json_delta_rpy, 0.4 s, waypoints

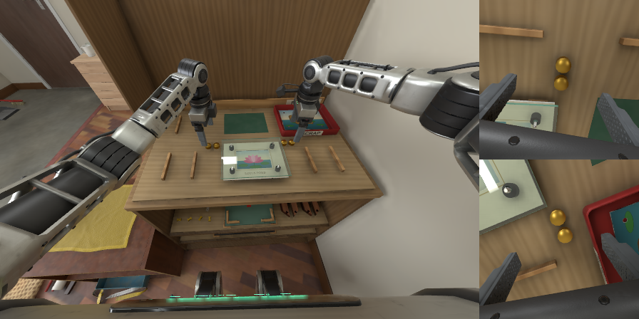R 580 -219 881, 3 2 -100, 99 -11 3, 100. L 568 109 881, 3 -2 -100, 99 -11 3, 100. Base. Camera 116 -1 1272, 63 -1 -78, -2 -100 0

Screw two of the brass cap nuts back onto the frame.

{"right": {"position": {"x": 9.1, "y": -9.9, "z": -33.9}, "rotation": {"roll": -1.2, "pitch": 1.8, "yaw": 8.9}}, "left": {"position": {"x": 8.6, "y": 9.9, "z": -33.0}, "rotation": {"roll": 1.2, "pitch": 1.9, "yaw": 8.0}}}
